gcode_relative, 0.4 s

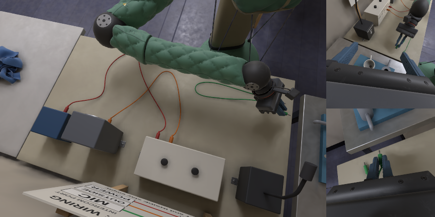R 677 -121 886, 37 65 -66, 86 -50 0, 11. L 779 39 1098, 6 -82 -56, -98 6 -20, 110. Camera 849 -512 1529, -32 -4 -95, 7 99 -7

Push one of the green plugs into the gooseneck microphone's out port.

T1 G91 G1 X35.3 Y-23.3 Z9.9 A-0.1 B-0.1 C-22.9 S0.5
T2 G91 G1 X0.1 Y0.1 Z-0.1
